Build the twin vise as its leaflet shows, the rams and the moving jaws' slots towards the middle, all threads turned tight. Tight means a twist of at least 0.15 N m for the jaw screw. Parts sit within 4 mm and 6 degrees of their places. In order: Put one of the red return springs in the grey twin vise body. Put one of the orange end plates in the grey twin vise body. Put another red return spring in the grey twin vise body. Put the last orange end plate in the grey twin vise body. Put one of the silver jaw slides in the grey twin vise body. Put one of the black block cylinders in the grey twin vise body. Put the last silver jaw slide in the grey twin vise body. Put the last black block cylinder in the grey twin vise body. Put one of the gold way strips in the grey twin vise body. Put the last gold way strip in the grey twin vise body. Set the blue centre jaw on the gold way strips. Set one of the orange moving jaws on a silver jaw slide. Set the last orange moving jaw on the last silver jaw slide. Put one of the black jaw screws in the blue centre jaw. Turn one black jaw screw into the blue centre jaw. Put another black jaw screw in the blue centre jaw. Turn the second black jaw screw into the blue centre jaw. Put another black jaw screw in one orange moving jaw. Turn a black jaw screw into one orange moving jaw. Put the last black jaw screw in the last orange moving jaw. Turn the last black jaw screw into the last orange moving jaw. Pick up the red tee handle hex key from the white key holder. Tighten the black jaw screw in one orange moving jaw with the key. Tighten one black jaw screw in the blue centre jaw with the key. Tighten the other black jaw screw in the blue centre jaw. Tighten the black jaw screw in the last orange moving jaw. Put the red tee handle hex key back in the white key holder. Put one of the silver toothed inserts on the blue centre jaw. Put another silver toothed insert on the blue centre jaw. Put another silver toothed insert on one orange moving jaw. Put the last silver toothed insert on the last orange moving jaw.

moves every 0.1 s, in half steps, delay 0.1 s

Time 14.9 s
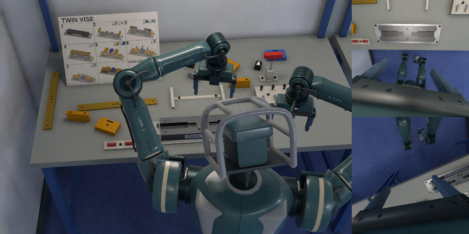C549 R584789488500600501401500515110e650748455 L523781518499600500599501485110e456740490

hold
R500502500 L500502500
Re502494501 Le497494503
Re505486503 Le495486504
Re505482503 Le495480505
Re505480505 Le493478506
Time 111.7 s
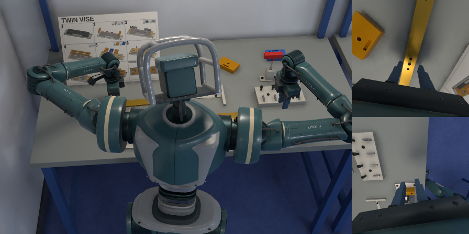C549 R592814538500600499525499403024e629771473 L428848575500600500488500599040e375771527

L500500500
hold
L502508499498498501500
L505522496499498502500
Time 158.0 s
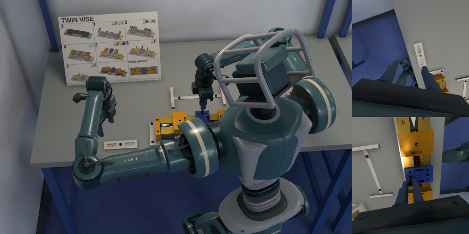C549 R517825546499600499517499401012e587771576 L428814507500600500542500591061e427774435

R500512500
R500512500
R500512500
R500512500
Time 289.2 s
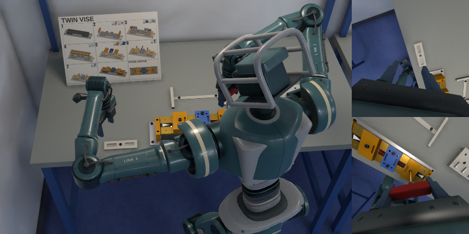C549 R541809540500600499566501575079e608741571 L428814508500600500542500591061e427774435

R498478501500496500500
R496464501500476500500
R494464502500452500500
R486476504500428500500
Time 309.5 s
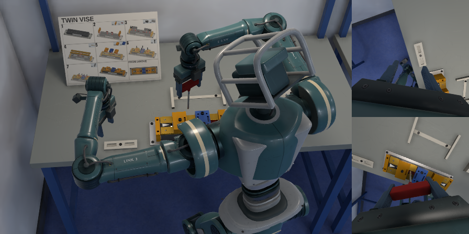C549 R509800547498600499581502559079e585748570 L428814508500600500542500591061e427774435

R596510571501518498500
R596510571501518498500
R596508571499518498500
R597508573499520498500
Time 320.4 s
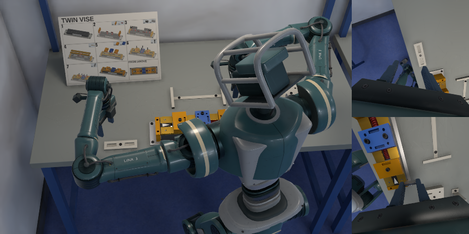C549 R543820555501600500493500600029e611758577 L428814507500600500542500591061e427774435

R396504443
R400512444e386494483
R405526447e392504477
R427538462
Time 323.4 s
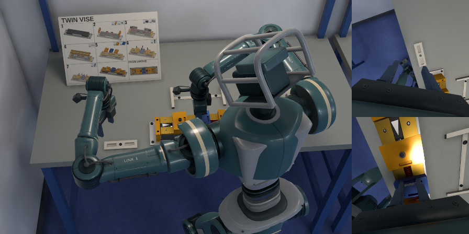C549 R513835538500600500494500600036e578764573 L428814507500600500542500591061e427774435

hold
R500498500
hold
R501484502
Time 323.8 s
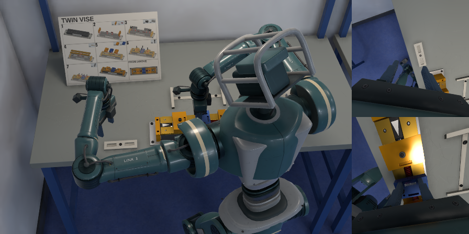C549 R513834538500600500494500600039e578764573 L428814507500600500542500591061e427774435

R503460503
R523454510
R561470527
R591492544
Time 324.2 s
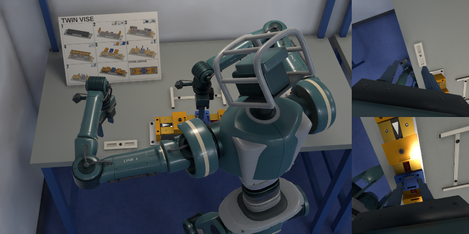C549 R519827541500600500494500600039e586760574 L428814507500600500542500591061e427774435

R604510548
R604518548
R604520546
R606522548
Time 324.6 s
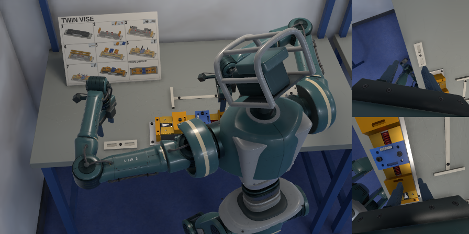C549 R541829552499600500494500600039e611762578 L428814507500600500542500591061e427774435

R606522548e624512483
R606520548
R604518548
R604520548
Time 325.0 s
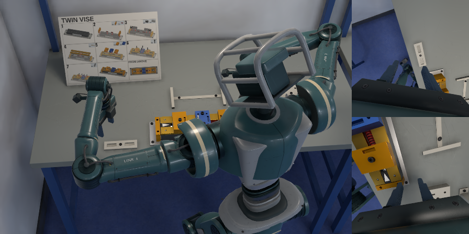C549 R565834562499600500494500600039e639766572 L428814507500600500542500591061e427774435

R604520548499498498500
R604520548
R602522547
R590524540
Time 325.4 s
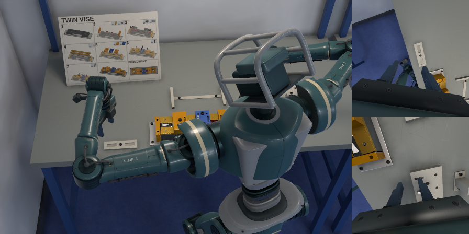C549 R587838573499600500493500600039e660772558 L428814507500600500542500591061e427774435

R564528528
R538526519
hold
R503502503500500500500
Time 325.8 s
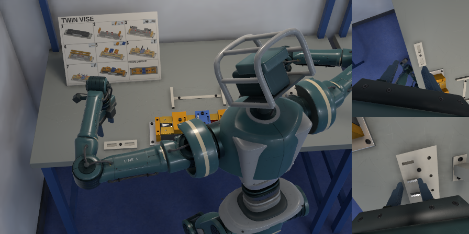C549 R597843577500600500493500600039e667775552 L428814507500600500542500591061e427774435

hold
hold
hold
R497504503
R495508505501502502500
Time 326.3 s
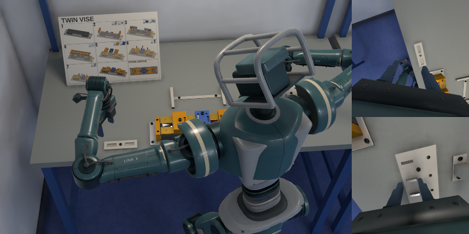C549 R596843578500600500493500600039e666775552 L428814507500600500542500591061e427774435

R497514503e495494504
R500516500
R500512500
R500510500
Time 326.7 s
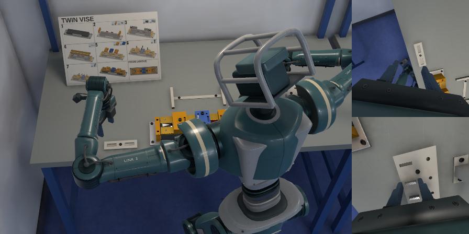C549 R596846578499600500494500600039e666774553 L428814507500600500542500591061e427774435

R500506500
hold
hold
R500500500502500499480
hold
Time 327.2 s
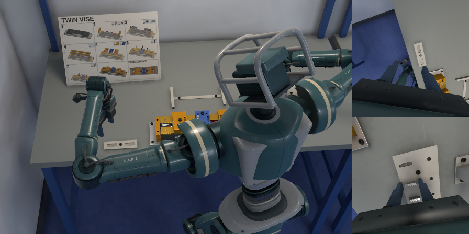C549 R596847578499600500494500600039e666775553 L428814507500600500542500591061e427774435

hold
hold
R500496500
R500472500
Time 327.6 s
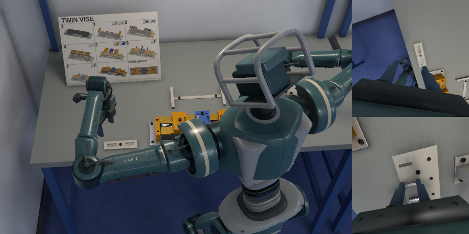C549 R596847578499600501494499600029e666775553 L428814507500600500542500591061e427774435

R493444496
R459438480
R423448461
R401466450
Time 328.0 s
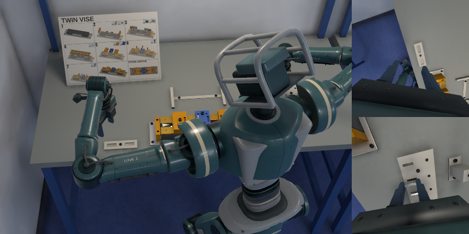C549 R590836575499600501494499600029e661771557 L428814507500600500542500591061e427774435

R396482445e409470570
R393488442e392466567
R393488442
R393490442
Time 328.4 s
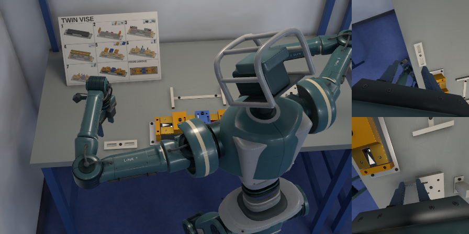C549 R570832565500600501494499600029e645766569 L428814507500600500542500591061e427774435

R391488442
R391488442498498501500e368478525
R391490442
R392490444
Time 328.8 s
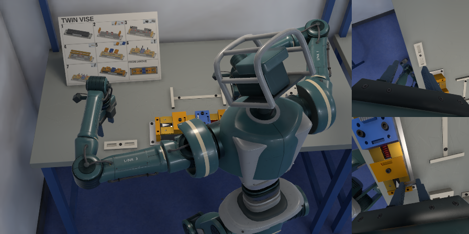C549 R544829550500600500493500600029e609760578 L428814508500600500542500591061e427774435

R399494447
R421502459501500502500
R447514471
R472514487
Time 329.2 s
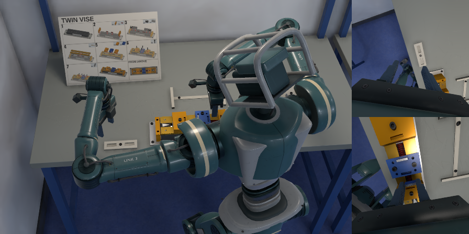C549 R525829539500600500493500600029e588761575 L428814507500600500542500591061e427774435

R491510498
hold
hold
hold
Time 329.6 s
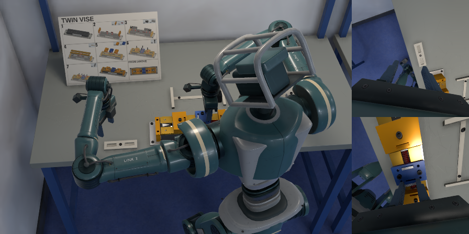C549 R523831538500600500493500600029e587762575 L428814507500600500542500591061e427774435

hold
R501502502
R499504502501502502500
R499508502
R500510500
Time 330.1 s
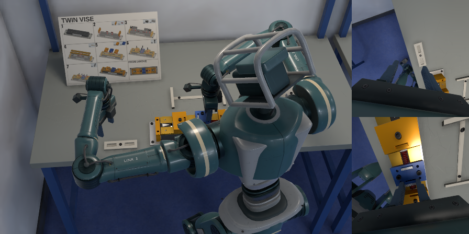C549 R522832539499600500494500600029e587762575 L428814507500600500542500591061e427774435

R500512500
R500512500
R500512500
R500508500
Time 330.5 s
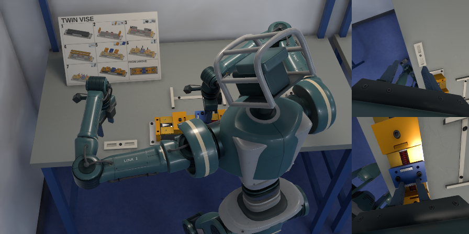C549 R522835539499600500494499600029e587764576 L428814507500600500542500591061e427774435

R500504500
R500500500
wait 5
R500500500500500500510
hold
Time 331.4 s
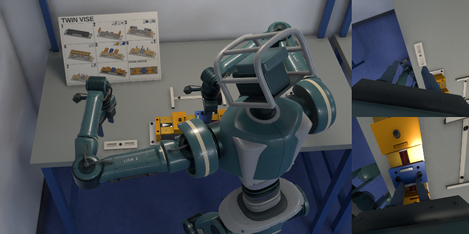C549 R522835539499600500494499600030e587764576 L428814507500600500542500591061e427774435

hold
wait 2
R500498500
R502484501
R507460504
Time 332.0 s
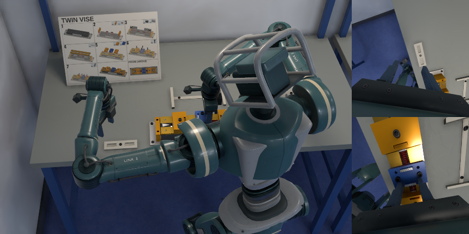C549 R523834539499600500494499600039e587763576 L428814507500600500542500591061e427774435

R528456513
R566476530
R594498543
R606510548
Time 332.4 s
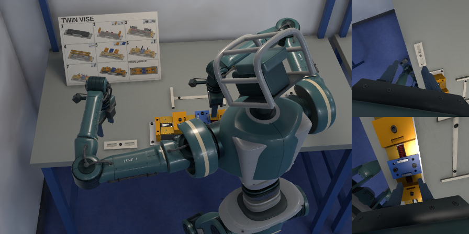C549 R532827543499600501494499600039e603761578 L428814507500600500542500591061e427774435

R608516547
R608518547499500498500
R608520547e627516472
R606520548e626516460
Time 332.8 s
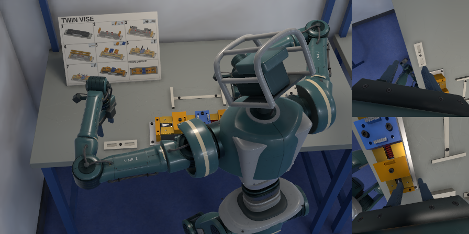C549 R556831554498600500494499600039e631765574 L428814507500600500542500591061e427774435

R606518548499500498500e618520447
R606518548
R606516548
R608518547499500498500
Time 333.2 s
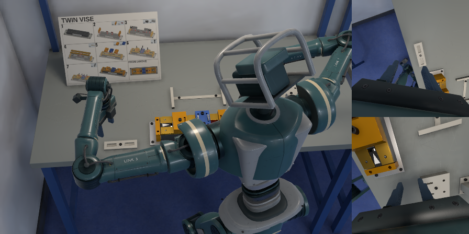C549 R579835565499600500494500600039e657770561 L428814507500600500542500591061e427774435

R606520548
R604520546
R592522541
R566526530
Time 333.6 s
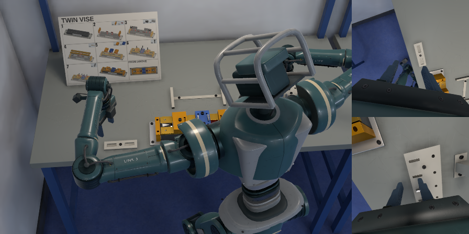C549 R602839575499600500494500600039e672776544 L428814507500600500542500591061e427774435

R538524517499498498500
R517514508
hold
hold
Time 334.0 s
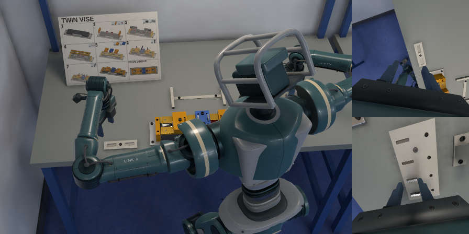C549 R609843578500600499493501600039e674777541 L428814507500600500542500591061e427774435

hold
hold
R497504505502500499500
R496508507504502501500
R497514505
